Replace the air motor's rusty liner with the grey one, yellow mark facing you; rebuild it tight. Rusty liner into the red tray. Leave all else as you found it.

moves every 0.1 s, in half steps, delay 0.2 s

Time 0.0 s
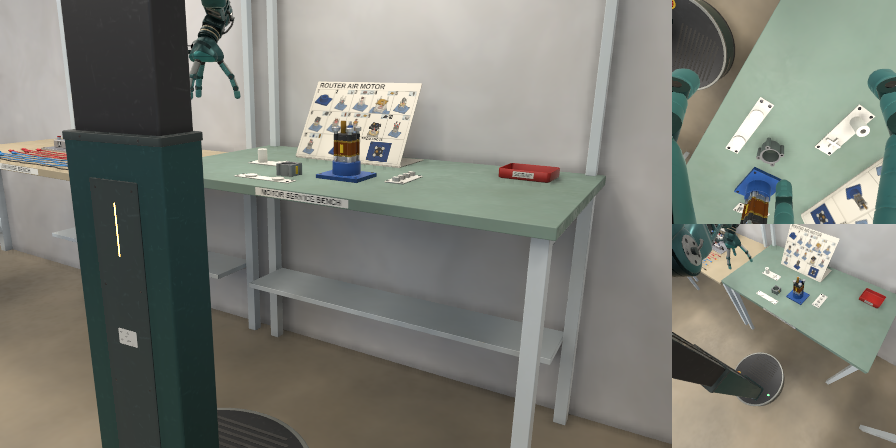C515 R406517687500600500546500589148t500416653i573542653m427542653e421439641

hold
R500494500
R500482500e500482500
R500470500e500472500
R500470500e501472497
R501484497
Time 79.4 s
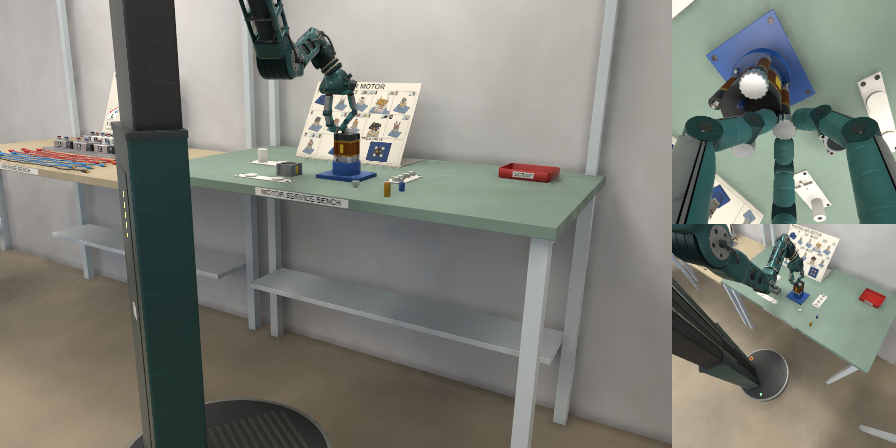C515 R501539669499600500400499504017t500484651i515509651m486508651e465494606

R502498499502424499500
R502498499502468499500
Rm512493493
Rt500504498i491494495m507496496
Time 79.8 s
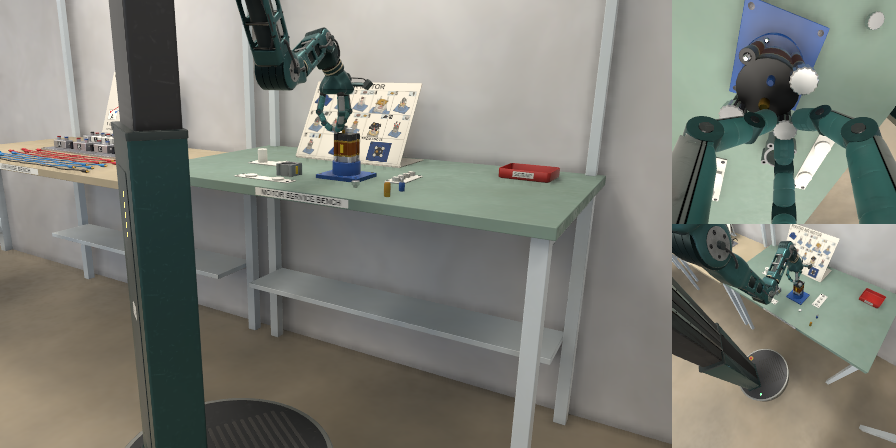C515 R501539669500600500433500426016t500484651i515508651m485508651e466499597

R502498499500502500500t500503498i493496496m505497497
R502496499500508500500t500501499i498498499m502499499
R502494499500520500500t500500499i501500500m501500500
R500494500498558501500t500499500m499500500
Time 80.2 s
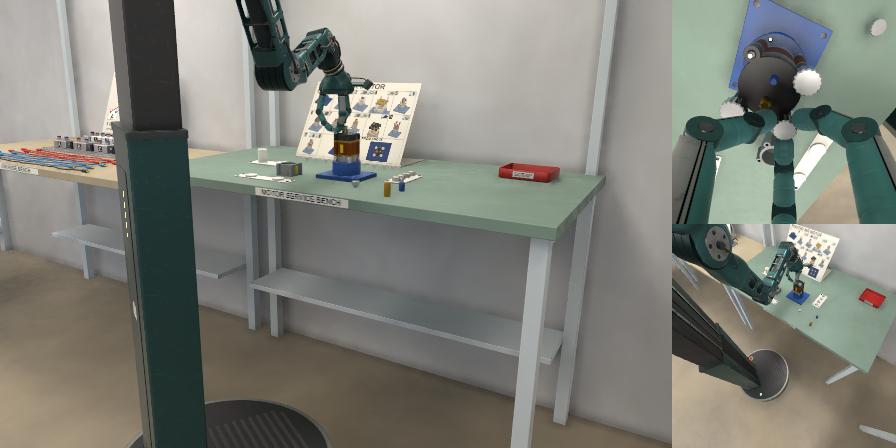C515 R501539669500600501435500424017t500484651i515509651m485509651e466499596

R498496501498598501500i501501500
R498500501500620500500
R500502500499626498500
R500504500497628499500
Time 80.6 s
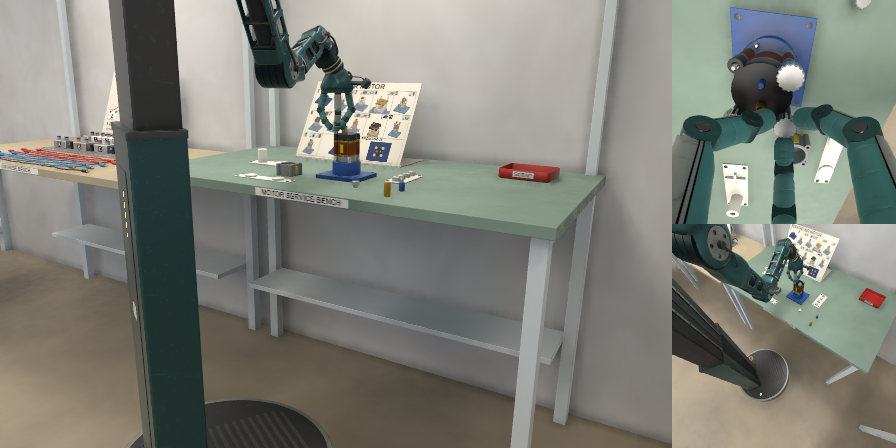C515 R501538669499600500411499454020t500482651i516509652m483510651e465497600

R501504502497618499500t500499502i499499501m500500501
R500502500500574500500t500497502i497498501m502499502
R500500500500526500500m502499501
R499500498498498501500t500502499i496498498m502499499
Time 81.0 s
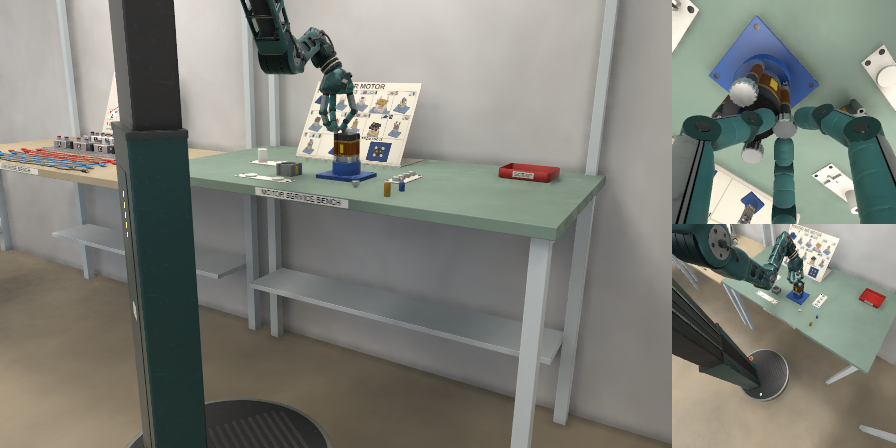C515 R501538669500600500408500538021t500482651i517510652m483510651e466489612

R500500500498484501500t500508496i491495494m508496495
R500500500500444500500t500513495i485491491m513492492
R500500500501402502500t500509496i487492492m512493493
R500498500500378500500t500507497i489494494m509495495
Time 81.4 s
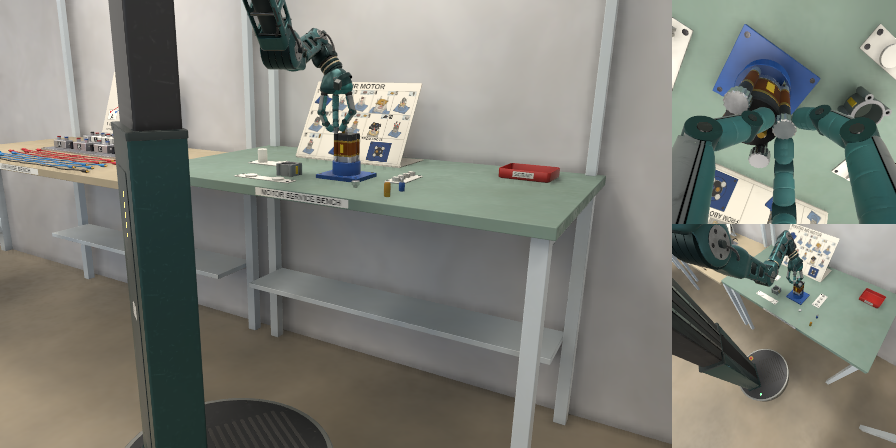C515 R501538669500600500412500547019t500482652i515509653m484509652e467488614

R502498499502374499500t500508496i487493493m510494494
R502498499502374499500t500509496i486492492m512493493
R502498499502384499500t500507497i489493494m510494495
R502496499502430499500t500502499i496498498m504498498
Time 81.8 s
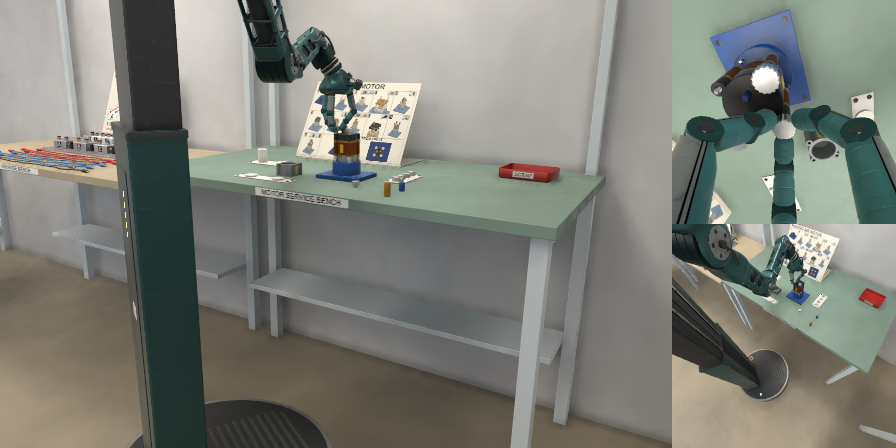C515 R501539669500600499404499471016t500484651i514508652m486508651e465496603

R502494499502486499500t500499500i501500500m499500500
R500496500501552502500t500498500i501501500
R500496500501598502500t500498500i502501500m499501500
R500500500500622500500m500500499
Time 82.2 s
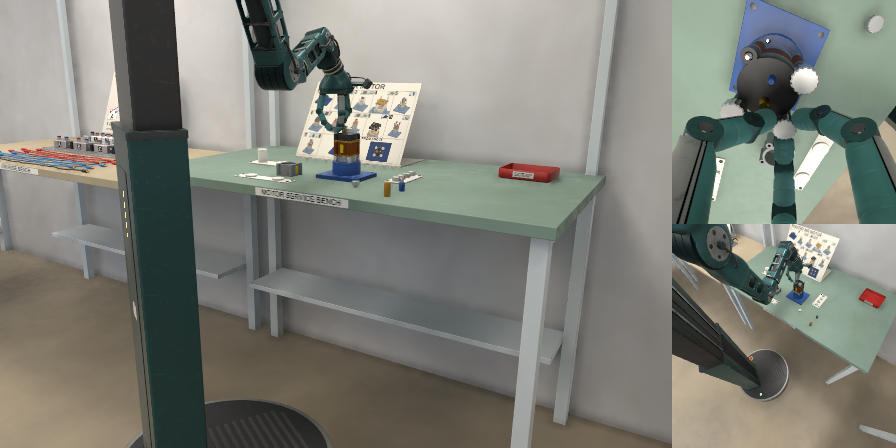C515 R501538669500600500431500428018t500483651i515509652m484509652e465499597

R500500500497626499500
R500502500498628501500
R500504500498618501500t500500501i498499500m500500501
R502504499497574499500t500502501i497498500m502499501
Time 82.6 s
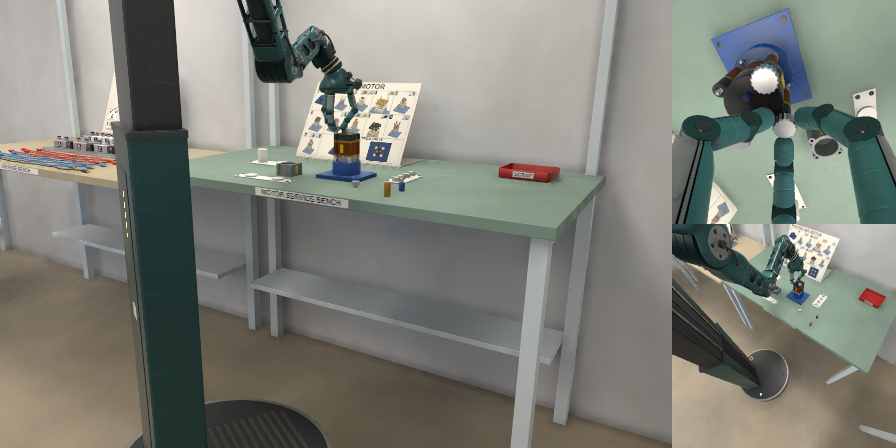C515 R501538669500600501401500485021t500481651i517510652m483510651e465494606

Rt500503501
R499500498500500500500t500501499i497498498m501499499
R500500500500484500500t500504497i491495495m506496496
R500500500500444500500t500507496i488493494m510494494
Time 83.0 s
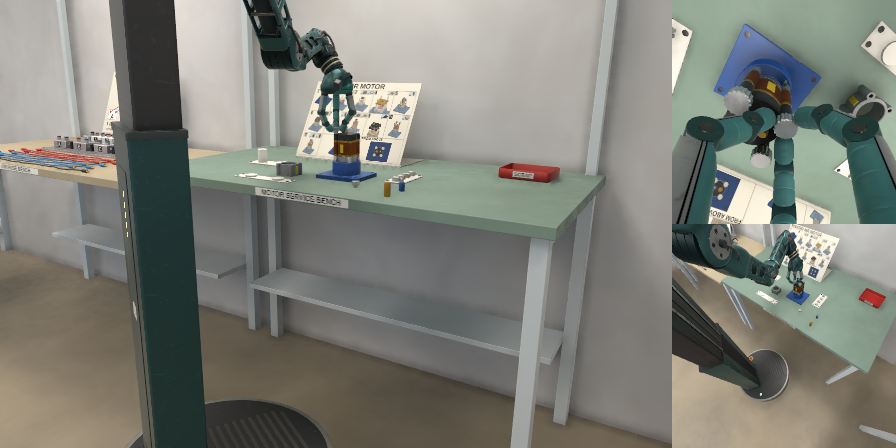C515 R501539669500600500413500549020t500483652i517510653m484509652e467487614

R500500500500402500500i489494495m509495495
R500498500500378500500i489494494
R499498498500374500500t500508497i487493494m510494495
R499500498500374500500t500509496i486492492m512493494
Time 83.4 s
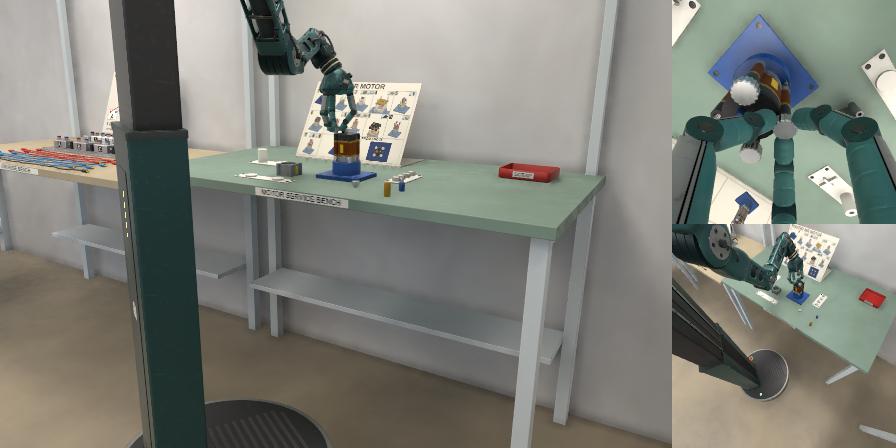C515 R501539669500600500401500515017t500484651i515509652m486508651e465492609

R501500497502382499500t500510495i485491492m513492493
R502498499502424499500
R502498499502470499500
Ri486492492
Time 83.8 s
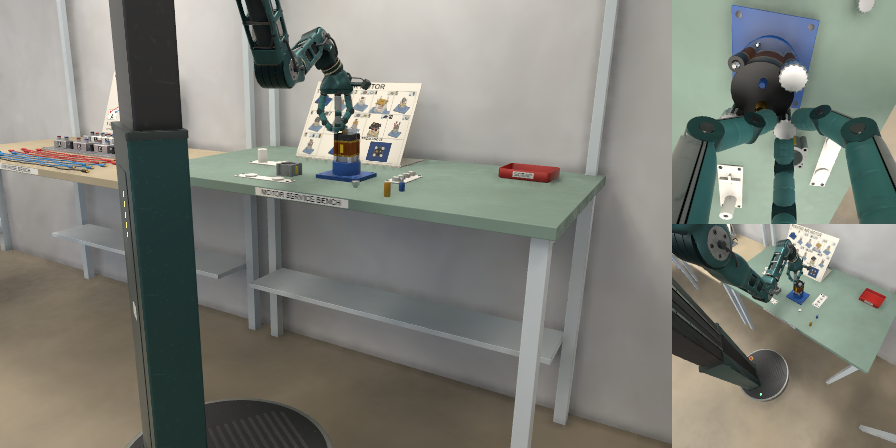C515 R501539669500600499425500434016t500484651i515509652m486508651e465499598

Rt500508497i487492493m511493494
Rt500506497i490494494m509494495
R502496499500506500500t500502499i496498498m503498498
R502494499500518500500t500499500i501500500m499500500
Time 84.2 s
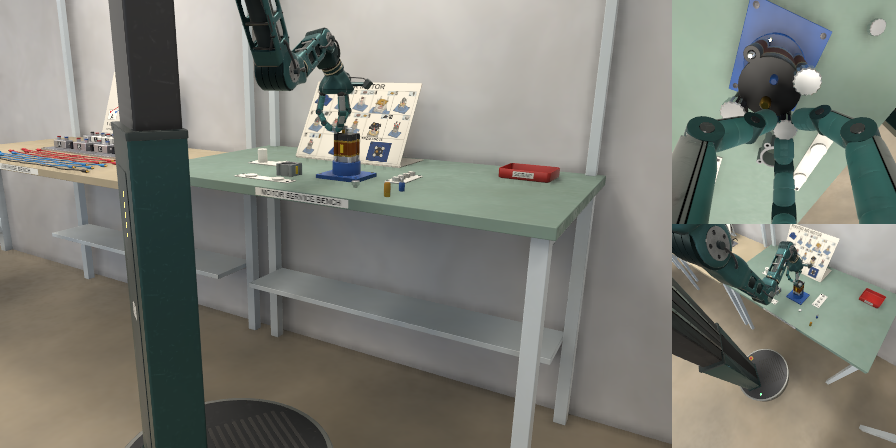C515 R501539669500600500434500425016t500484651i515509652m486508651e466499597

R499496498501558502500t500499500
R499498498501598502500t500498500i502501500m499500500
R498500501498620501500
R499500503497626499500
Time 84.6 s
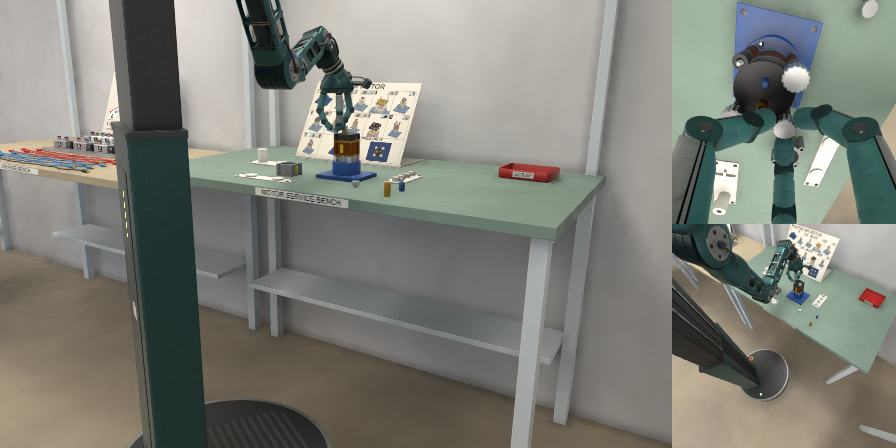C515 R501538669499600501417500445020t500483651i516509652m484509652e465499598

R501502502497628499500
R501504502499618498500t500500501i498499501m501500501
R502502499500574500500t500502501i497498500m503498501
R499500498500526500500t500503501
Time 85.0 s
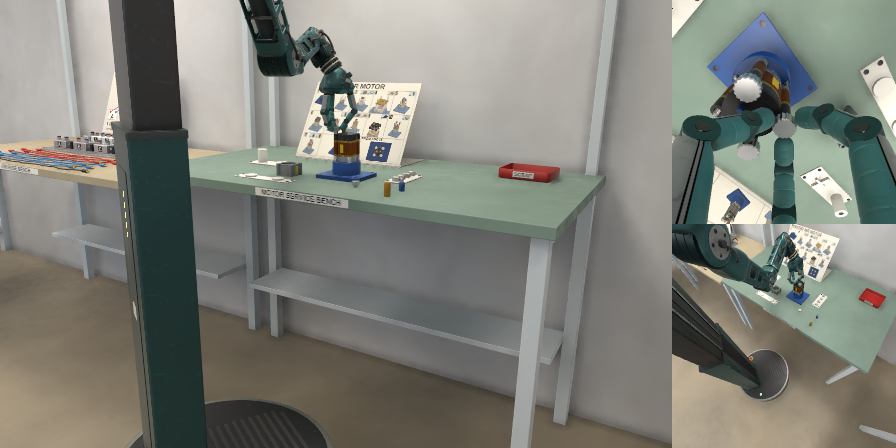C515 R501538669500600500404500530022t500481651i517510652m483510652e465491609

R499500498498498501500t500501499i496498498m503498498
R500500500500484500500t500505497i491495495m508496495
R500500500500444500500t500506496i489494494m510495494
R500500500501402502500t500508497i488493494m510494495
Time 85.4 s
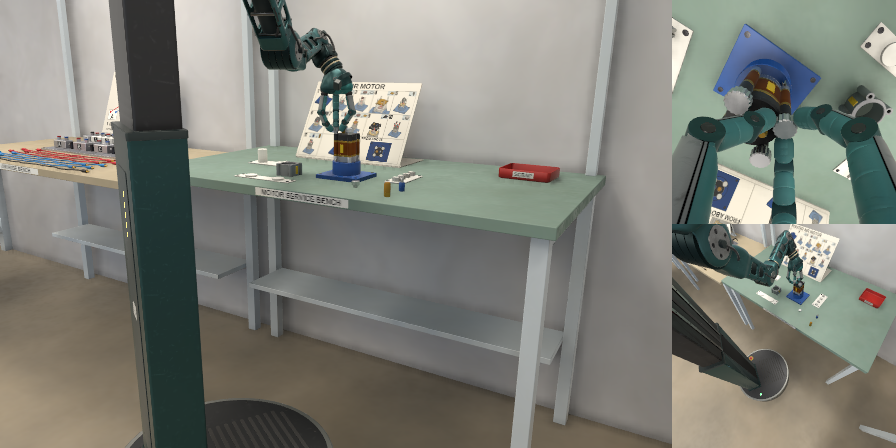C515 R501538669500600500412500548019t500483652i516509653m485509653e467487614

R500498500500380500500m510494495
R499498498502374499500t500509496i487492493m511493494
R499500498502374499500t500510495i485491492m513492493
R501500497500382500500t500508496i488493494m511494494
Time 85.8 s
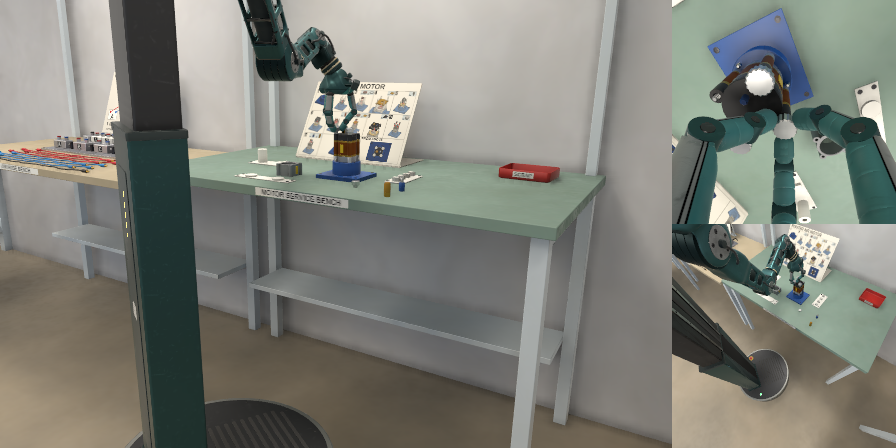C515 R501539669500600500402500482016t500484651i515509652m486508651e465494606

R502496499502428499500t500503499i496498498m504498498
R502494499502486499500t500499500i501500500m499500500
R501496497500552500500t500498500i501501500m499501500
R499496498498600501500t500498500i502501500m499501500
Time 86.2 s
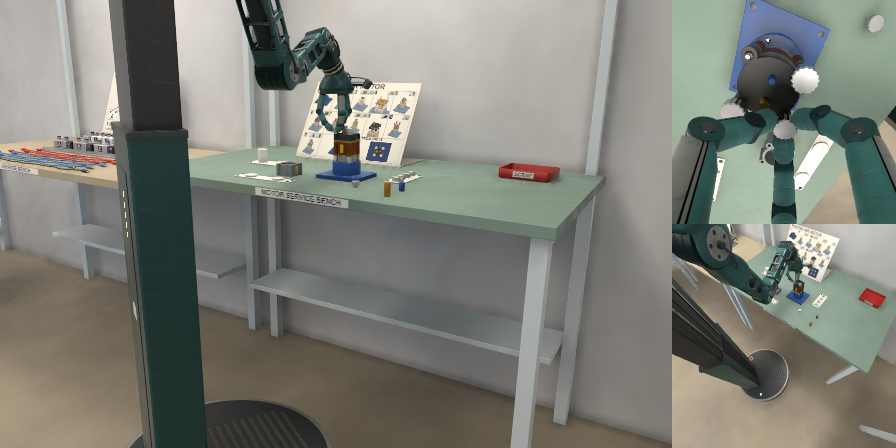C515 R501538669500600500432500426017t500484652i515509652m485509652e466499597

R498500501500624500500t500498500i502501500m499500499
R501500502500626500500
R501502502500626500500
R501502502499618498500t500501501i498499500m501500501
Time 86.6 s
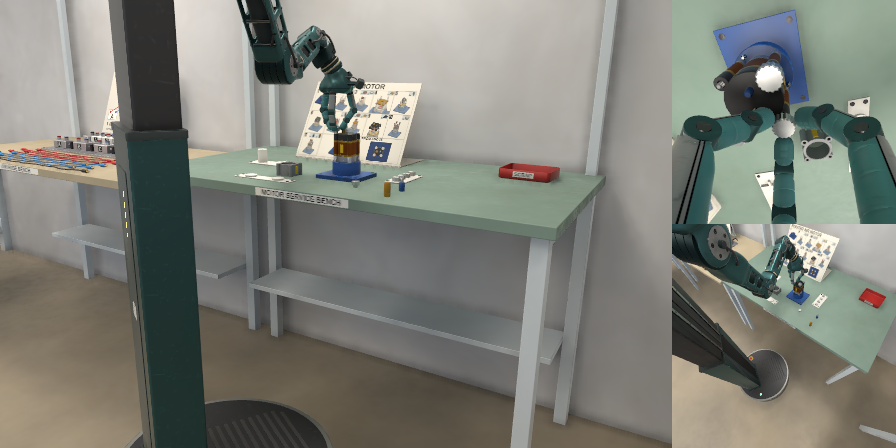C515 R501538669500600500401500485022t500481652i517510652m483510652e465496603

R502502499497574499500t500503501i496498500m502499501
hold
R499500498500498500500t500501499i498499499m501499499
R500500500500484500500t500504497i494496496m505497497
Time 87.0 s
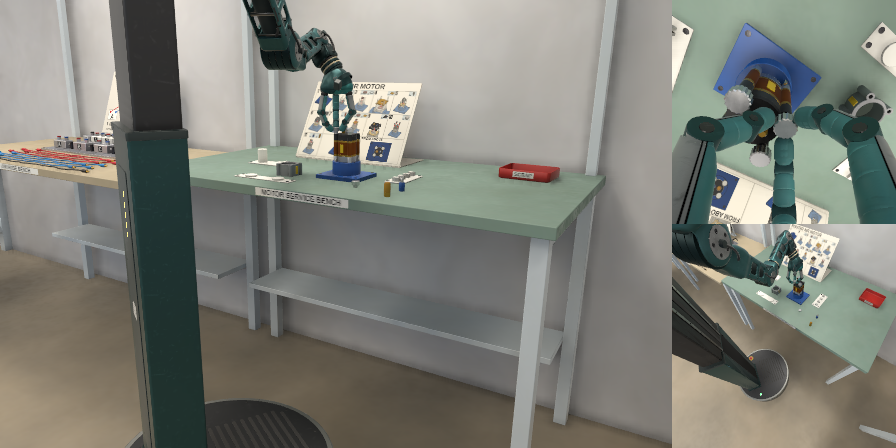C515 R501538669500600500413500549020t500483653i517510653m484509652e467488614

R500502500501444502500t500507496i489494494m509495495
R500502500501404502500t500508496m510494495
R500500500500380500500i489494494
R499500498499374498500t500509496i487493493m511494494
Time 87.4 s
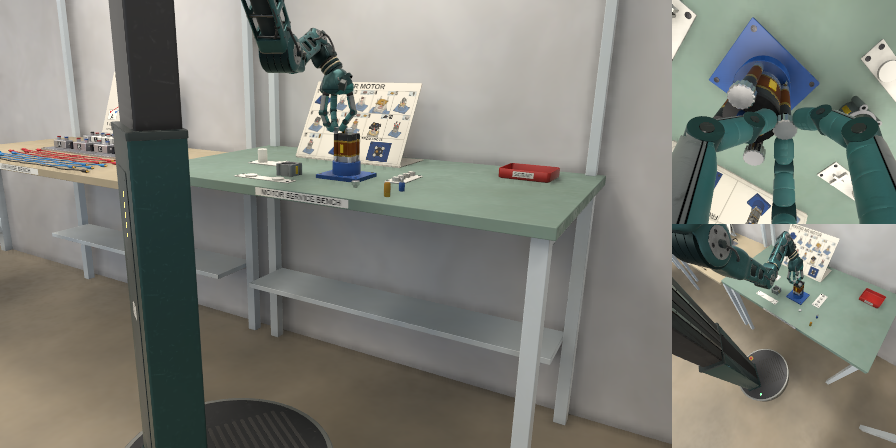C515 R501539669499600500403499525017t500484651i515509652m486508651e466489612

R499500498502372499500i486492492m512493493
R499500498502382499500t500510495i486492492m513492493
R502498499502424499500
R502498499502468499500
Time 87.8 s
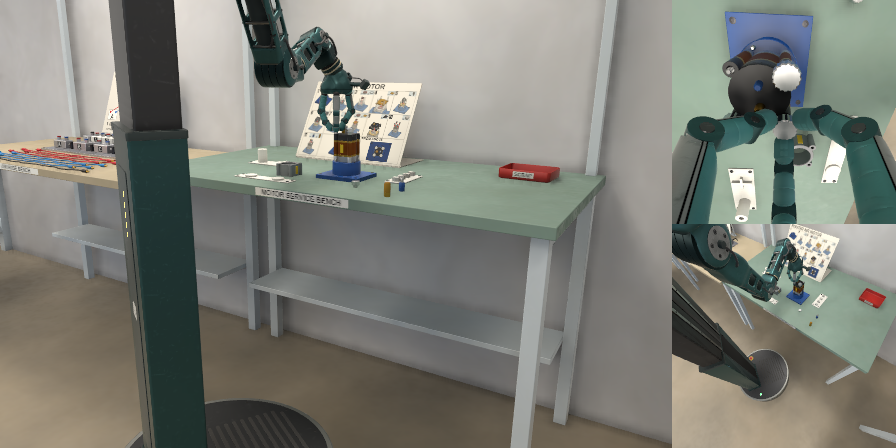C515 R501539669500600500419500442016t500484651i515509651m486508651e465498600

hold
hold
R502496499500506500500t500506498i491495496m508495496
R502494499500520500500t500502499i497498499m503498499
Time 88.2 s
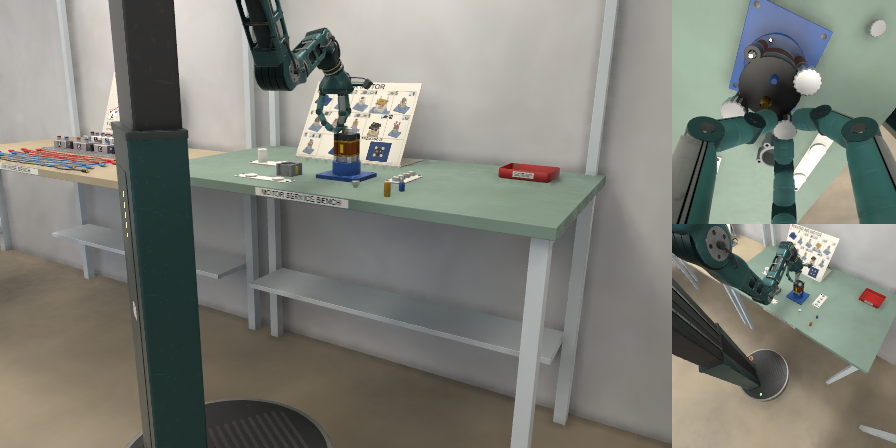C515 R501539669500600500435501424016t500484651i515509651m486508651e466499596

R499496498498558501500t500499500i501500500m499500500
R499496498499598503500
R500498500500622500500t500498499i502501499m499500499
R501500502499626498500i501501500
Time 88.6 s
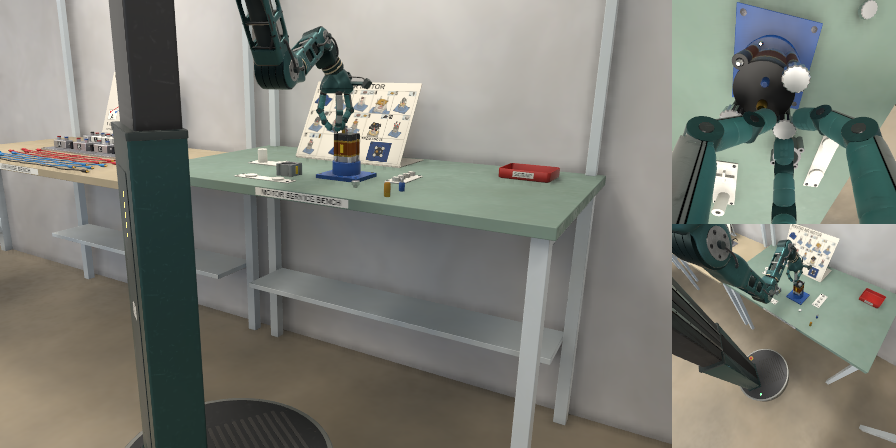C515 R501538669500600500417500444019t500483652i515509652m484509652e465499598

R501502502499628498500
R501504502500618500500t500499502i500500501m500500501
R500502500500574500500t500501502i498499501m502499501
R500500500498526501500t500502501i497498500
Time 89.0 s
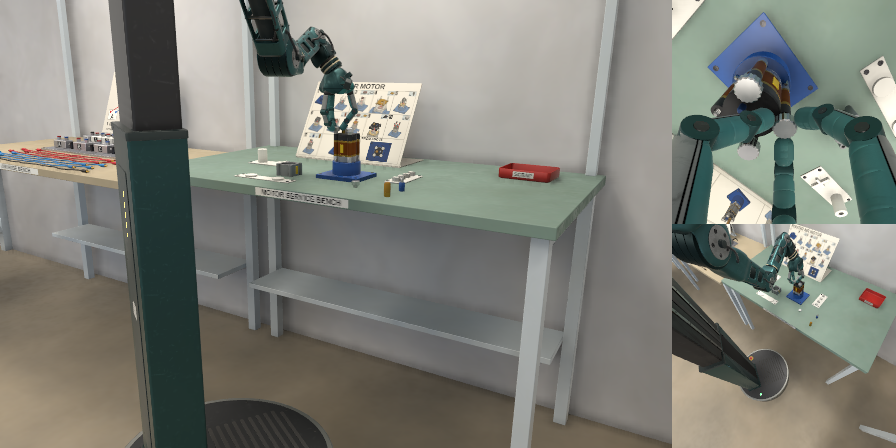C515 R501538669500600500404500530022t500481651i517510652m483510651e465492609

R499500498498498501500t500500499i499500500m501500500
R500500500500484500500t500503498i495497497m504498497
R500502500500444500500t500506497i490494495m509495495
R500502500500402500500i491495495
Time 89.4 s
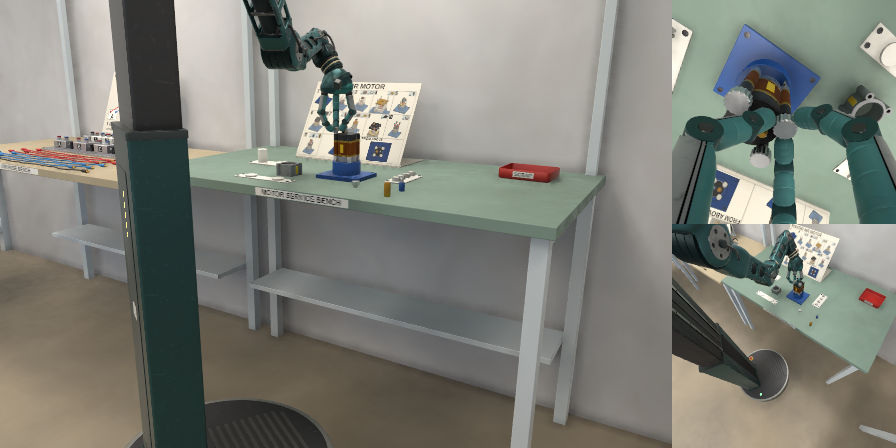C515 R501538669500600500413500548020t500482652i516509653m484509652e467487614

R500500500500378500500t500506498i490494495m508495496
R501500497502374499500t500507497i489493494m509495495
R501500497502374499500t500509496i487493493m511494494
R502500499502382499500t500507497i490494495m509495496
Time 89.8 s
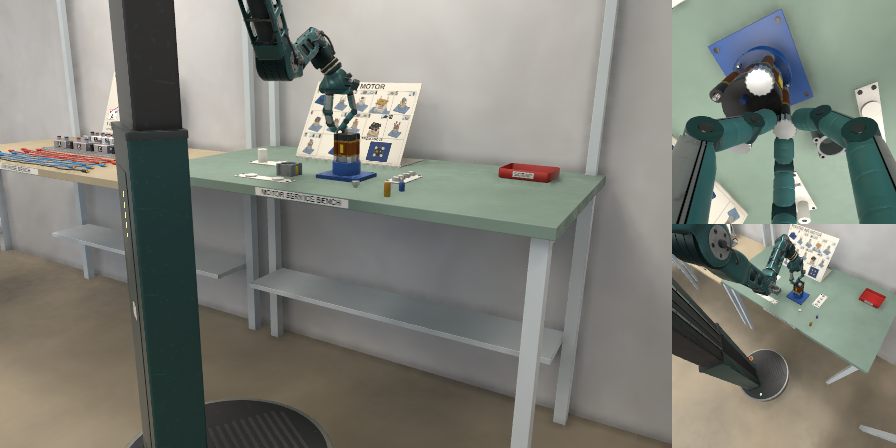C515 R501539669500600499400500493016t500484651i515509652m486508651e465494606

R502496499502430499500t500502499i497498499m503498499
R502494499502488499500t500499500i501500500m499500500
R502496499501552502500t500498500i501501500
R500498500499598503500t500498500i502501500m499500499
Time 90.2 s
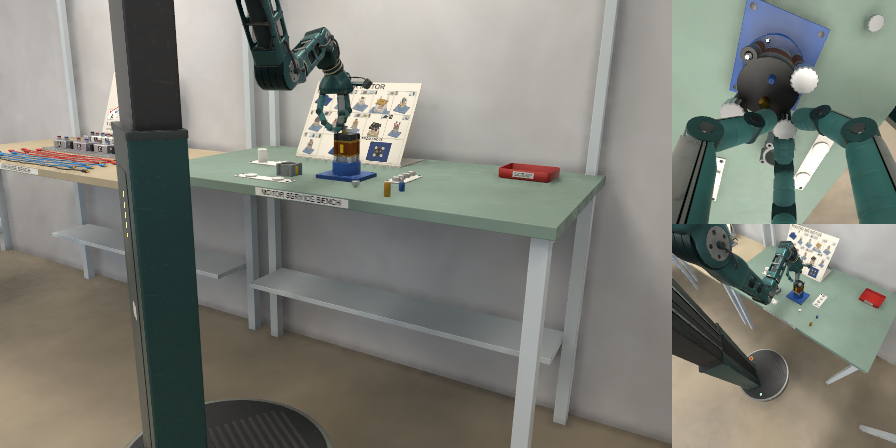C515 R501538669500600500432500427017t500484651i515509652m485508651e465499597

R498500501498622501500
R501500502499626498500
R501502502499626498500
R500504500500618500500t500500501i498499500m499500501
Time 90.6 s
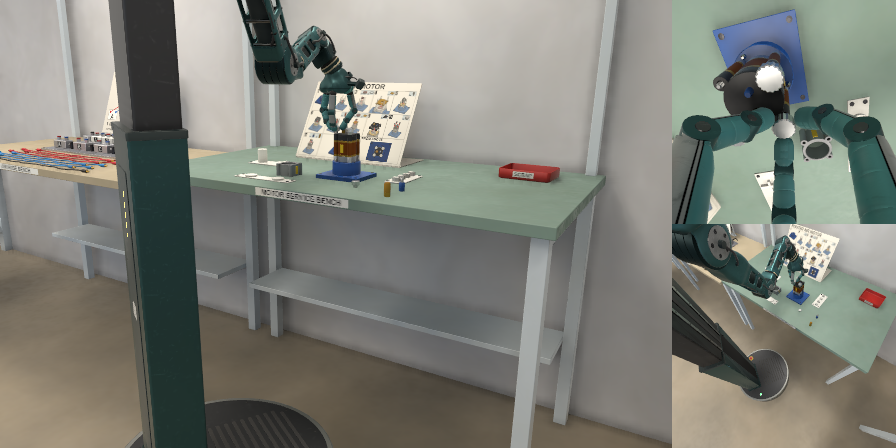C515 R501538669499600500401499485021t500481651i517510652m484509651e465496603

R502502499498576501500t500502501i497498500m501499501
R502500499498526501500t500503501m501499501
R500498500500498500500i501500500m503499501
R500500500500484500500t500502499i496498498m502499499
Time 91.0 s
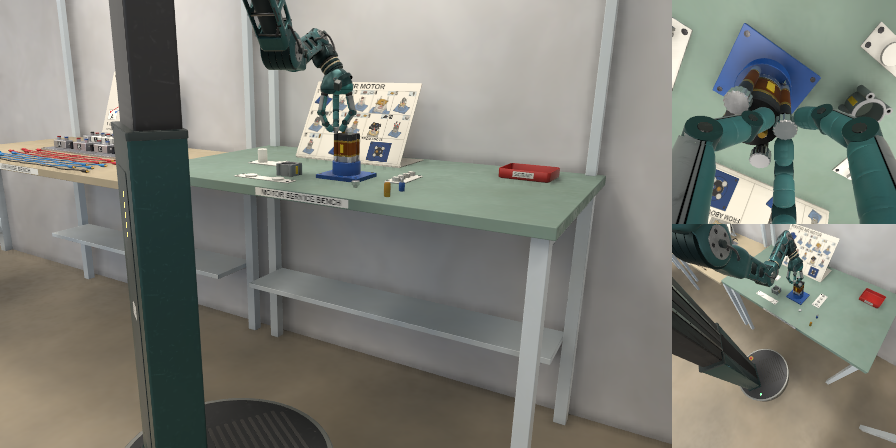C515 R501539669500600500413500549020t500482652i517510653m484509652e467488614

R500502500500446500500t500505497i491495496m506497497
R498502501500402500500t500508495i487492493m510495494
R499500498500378500500t500508496
R499498498500374500500t500509496i486492493m511494494
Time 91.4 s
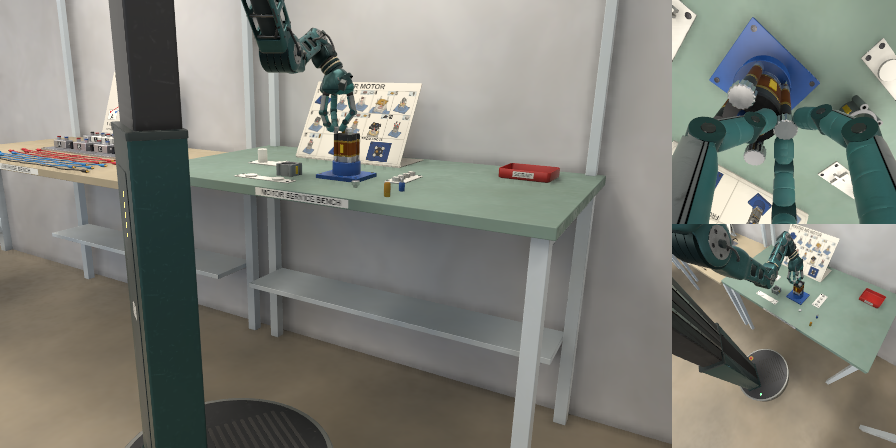C515 R501539669500600500406500535018t500484652i516509652m485509652e466489612

R501498497502374499500t500510495i485491492m512493493
R501498497502382499500t500511495m513493493
R502498499502422499500
R502498499502468499500
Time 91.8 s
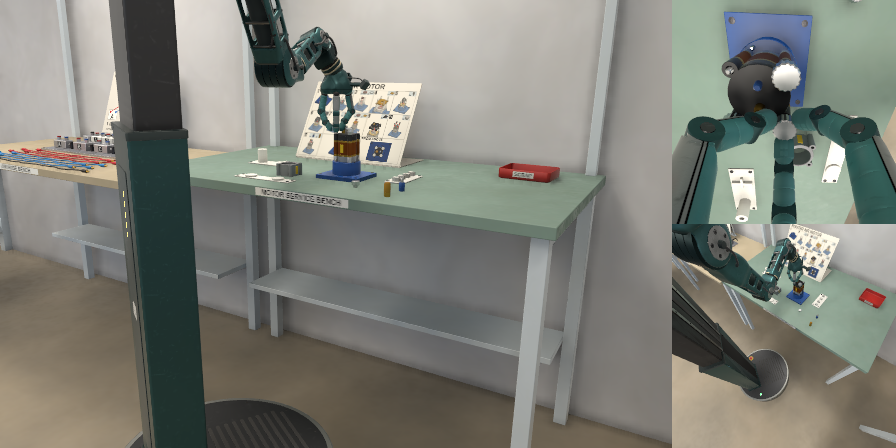C515 R501539669499600499413499451016t500484651i515508652m486508651e465498600

hold
hold
R502496499500506500500t500508496i489493494m510494495
R502494499500520500500t500503499i496498498m503498498
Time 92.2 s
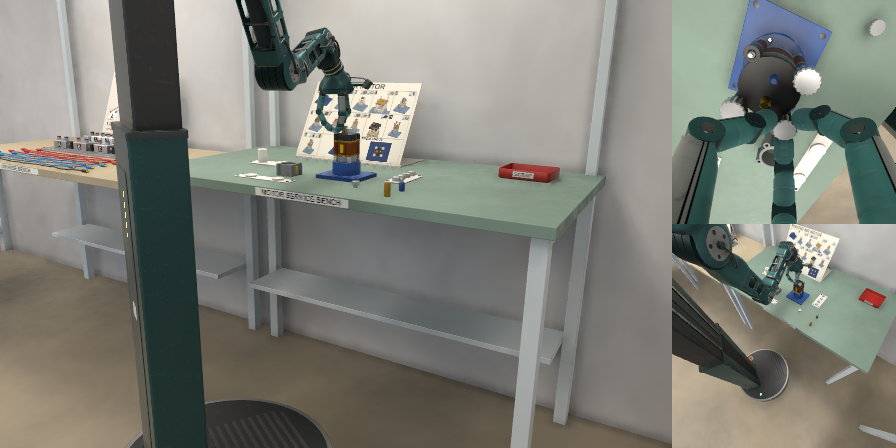C515 R501539669500600500435500424016t500484651i514508652m486508651e466499597

R502494499501558502500t500499500i501500500m499500500
R499496498501598502500t500499500
R498498501500622500500t500498500i501501500m499501500
R498500501499626498500
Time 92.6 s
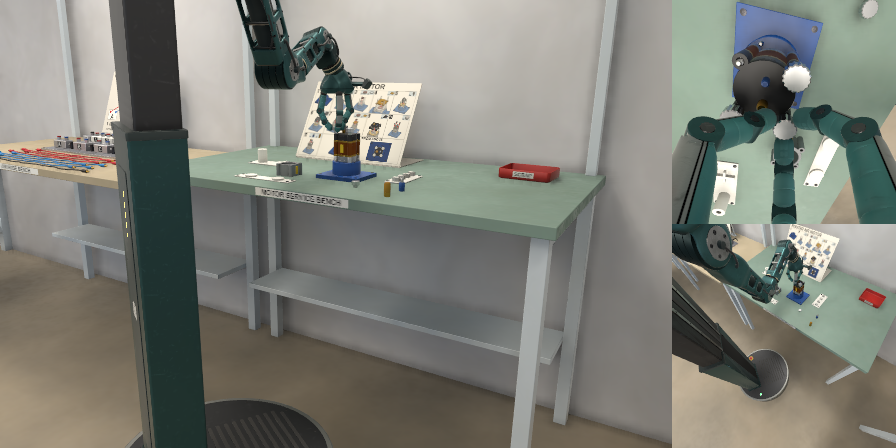C515 R501538669499600500417500444019t500483652i516509652m484509652e465499598

R501502502497626499500
R501504502498618501500t500502500i498499500m501499500
R503502501500574500500i497498500m503498501
Ri500500501
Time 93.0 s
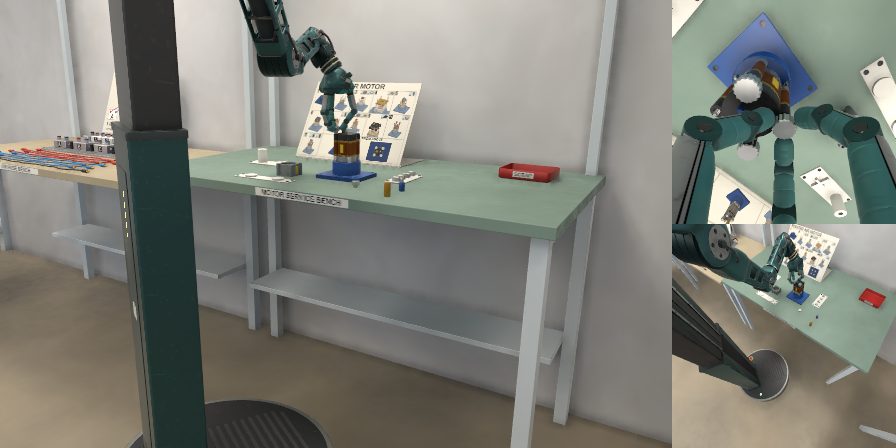C515 R501538669500600500404500529021t500481652i517510652m483510652e465492609

R499500498500498500500t500502499i495497497m502499498
R499500498498484501500t500506497i489493494m507496495
R498502501498444501500t500507497i487493493m509495494
R500500500500402500500
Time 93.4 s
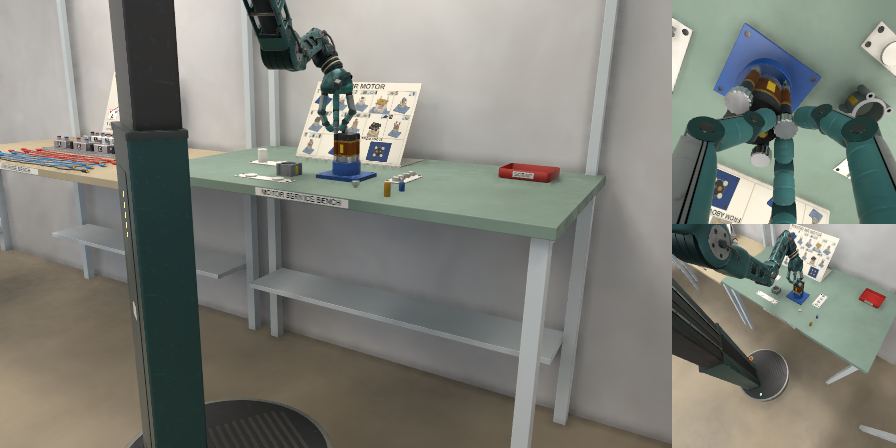C515 R501538669500600501412500547019t500483652i516509653m485509652e467487614

R500500500502378499500t500507497i488493494m509495496
R499500498502374499500t500508496i486492493m511494495
R499500498500374500500t500509495i485492491m512493493
R500500500500384500500t500508497i488493494m510494495
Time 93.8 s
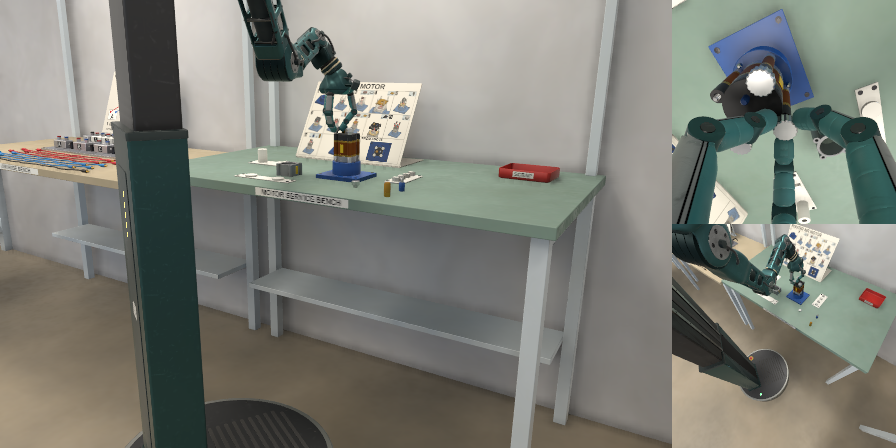C515 R501539669500600500402500482017t500484651i515509652m485508651e465494606

R502496499502428499500t500503499i496498498m503498498
R501494497503486501500t500499500i501500500m499500500
R499496498501552502500t500498500i501501500m499501500
R499498498501600502500t500498500i502501500m499501500
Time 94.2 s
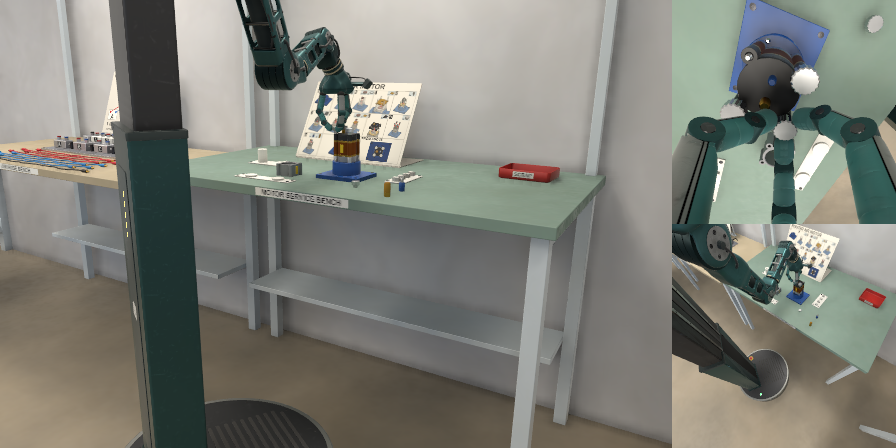C515 R501538669500600499432500427017t500484651i515509652m485509651e466499597

R498498501500622500500
R499500503499626498500t500499500
R501502502499626498500
R501504502499618498500t500501501i498499500m501499501
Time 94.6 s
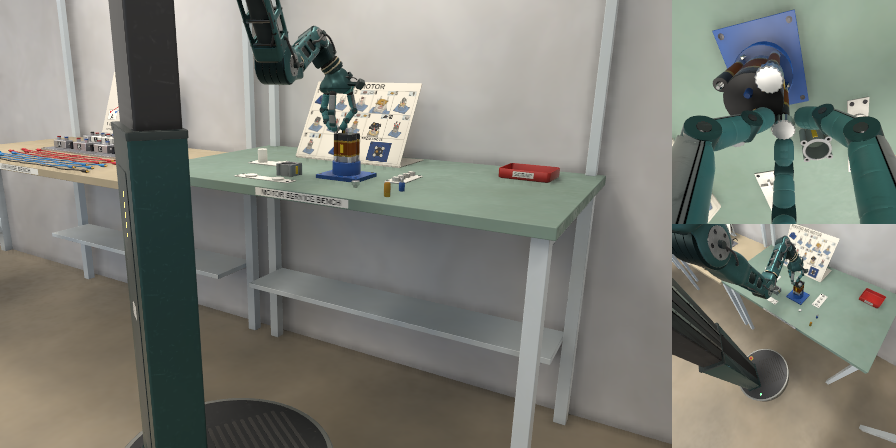C515 R501538669499600500401499485022t500481652i517510652m483510652e465496603

R503502501498574501500t500503501i496498500m503498501
R502500499498526501500
R499500498500498500500t500503499i496497498m504498498
R500500500500484500500t500505496i491495495m507496495
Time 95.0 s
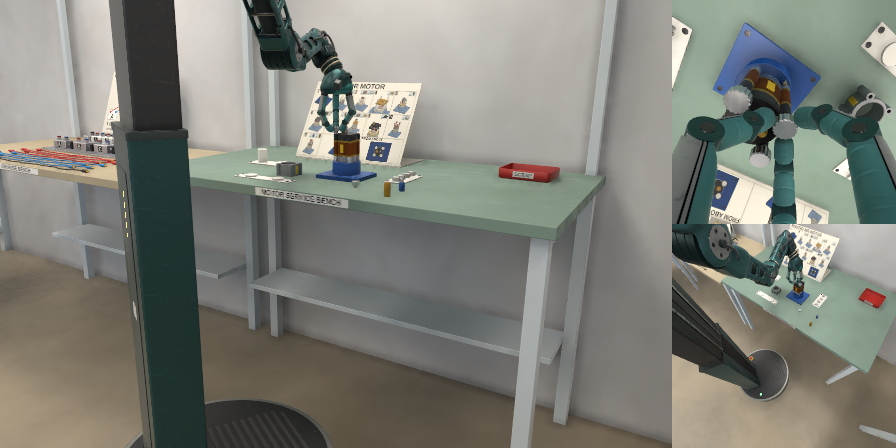C515 R501539669500600500413500549019t500483653i516509653m484509653e467487614

R500500500500446500500t500506497i490495495m508495495
R500500500500404500500t500506497i491495495
R500498500500378500500t500507496i489494494m509495495
R499498498500374500500t500509496i488493493m511494494
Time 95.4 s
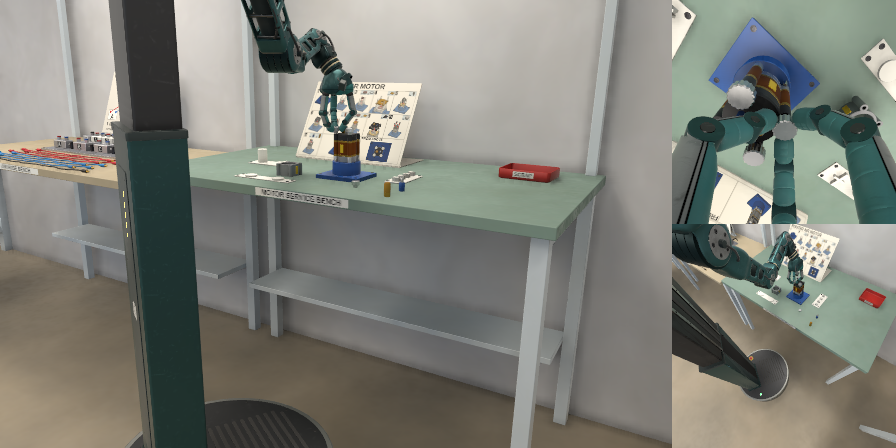C515 R501539669500600500403500526017t500484652i515509652m486508651e466489612

R501498497502374499500t500510495i486492492m512493493
R502498499502382499500m513492493
R502498499502422499500t500510495
hold
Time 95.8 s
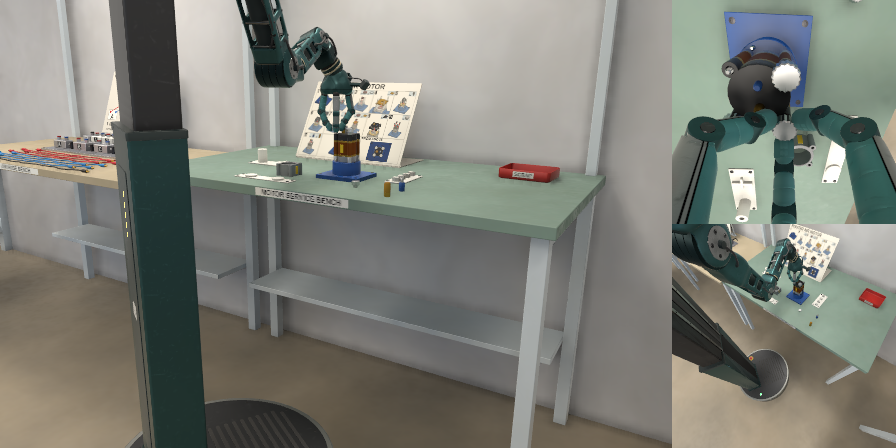C515 R501539669500600499413499451016t500484651i514508652m486508651e465498600

hold
Rt500509496i487492493m511493494
Rt500507497i490494495m509494495
R502494499500506500500t500502499i496498498m503498498
R502494499500518500500t500499500i501500500m499500500
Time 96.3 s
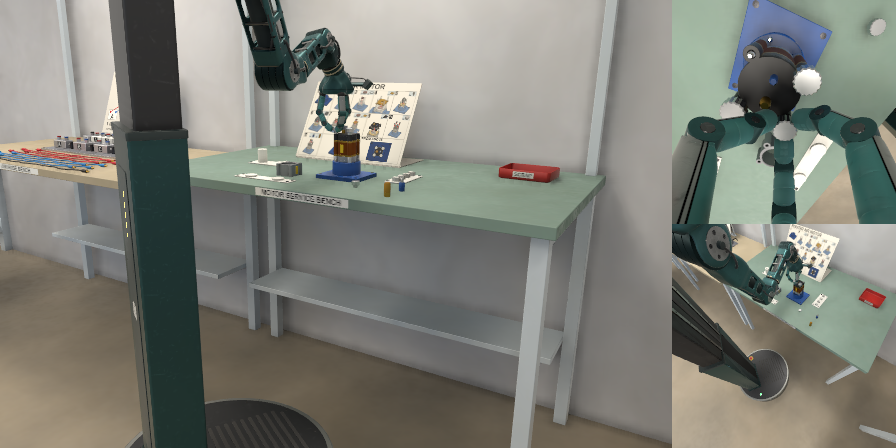C515 R501539669500600500435500424016t500484651i514508652m486508651e466499597

R500494500500558500500t500499500
R499496498500598500500t500498500i502501500m499500500
R498498501500620500500
R499502503500626500500m500500499
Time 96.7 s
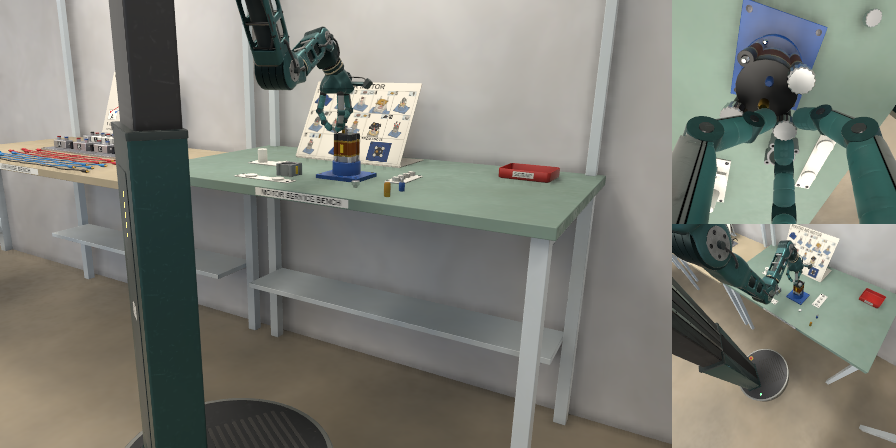C515 R501538669500600500428500431019t500483652i516509652m484509652e465499598

R501504502498628501500
R502504499498618501500t500501501i499499501m501499501
R502502499497574499500t500503501i497498501m502499501
R500500500499526498500m503498501
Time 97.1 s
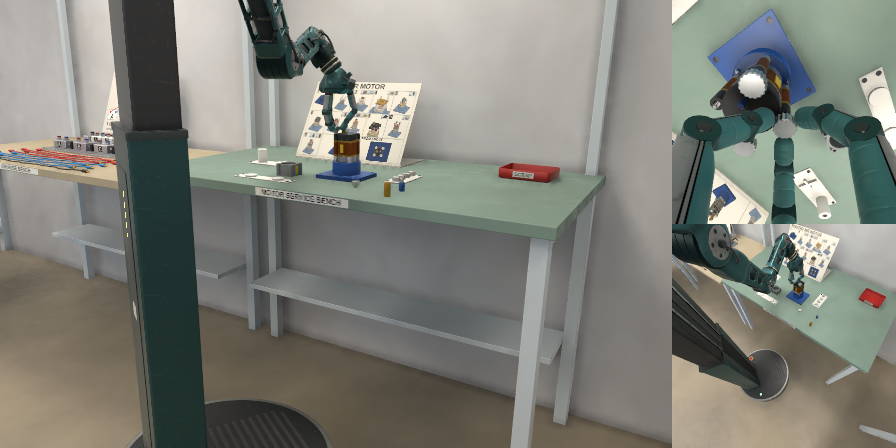C515 R501538669500600501400500508021t500481652i517510652m484509651e465492609

R498500501500498500500t500503498i494497497m504498498
R500500500500484500500t500506496i490494494m508495495
R500500500501444502500i491495494m507496495
R500500500500402500500m508496495
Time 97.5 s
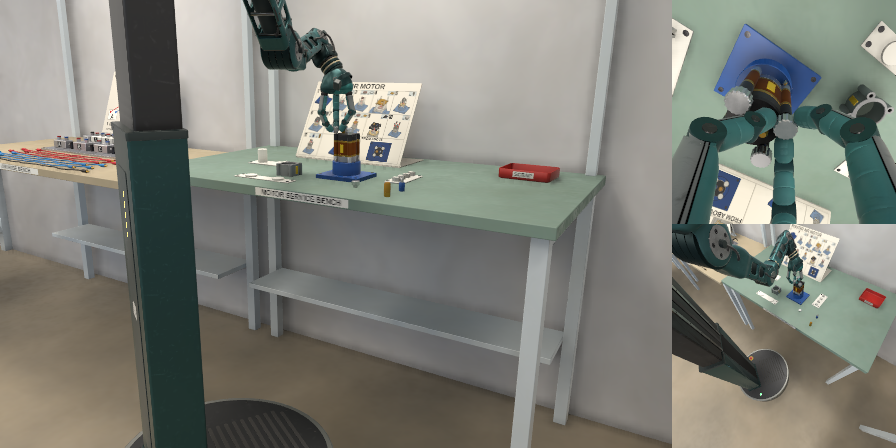C515 R501538669500600500412500548019t500483653i516509653m485509653e467487614

R499498498500378500500t500507497i489494494m509495495
R499498498500374500500t500508496i487492493m510494494
R499498498500374500500t500509495i486492492m512493493
R499498498502384499500t500507497i489493495m510494495
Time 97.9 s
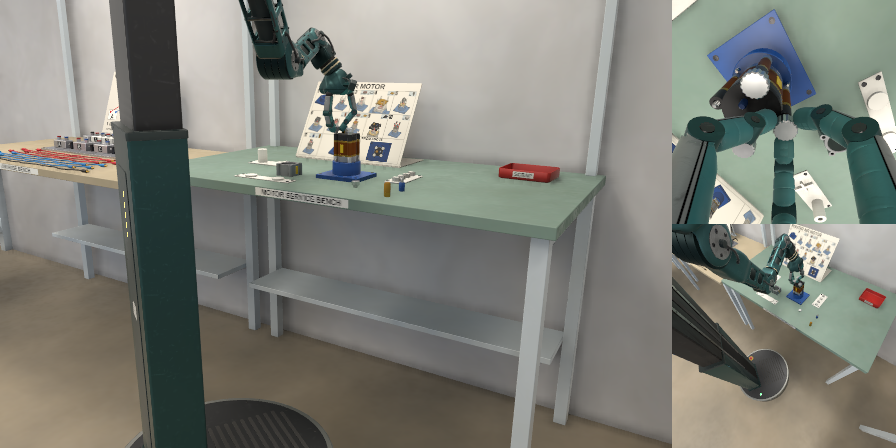C515 R501539669500600500400500493017t500484651i516509652m486508651e465494606

R501496497502430499500t500502499i496498498m503498498
R501494497502486499500t500499500i501500500m499500500
R501494497501552502500t500498500i501501500m499501500
R499496498501598502500t500498500i502501500m499501500
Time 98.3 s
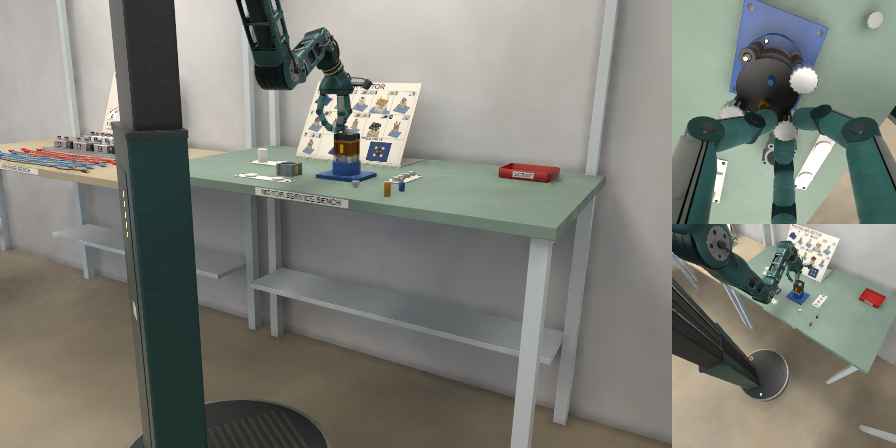C515 R501539669500600499430500429017t500484651i515509652m486508651e466499597

R498498501500622500500
R499500503499626498500
R501502502499628498500
R501504502498618501500t500500501i498499500m501499501
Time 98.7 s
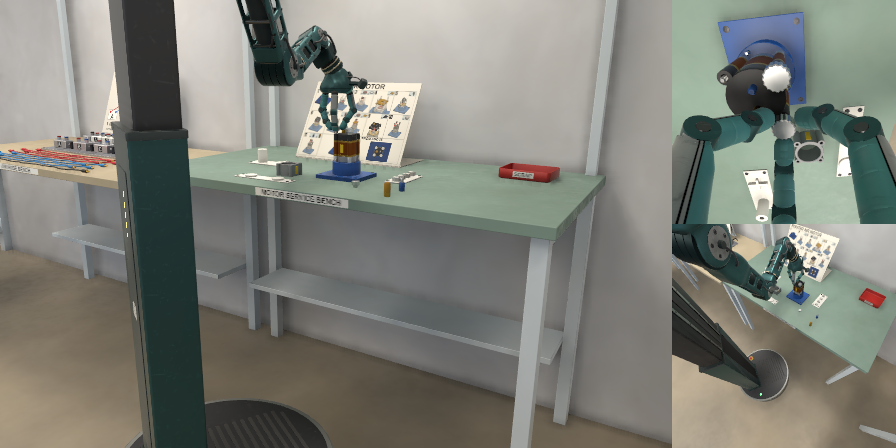C515 R501538669499600500403499474022t500481651i517510652m483510652e465496603

R502502499498574501500t500503501i496498500m503498501
Rt500501500i499499500m501499500
R499500498500498500500t500502499i495497498m504498498
R500500500500484500500t500505497i491495495m508495495
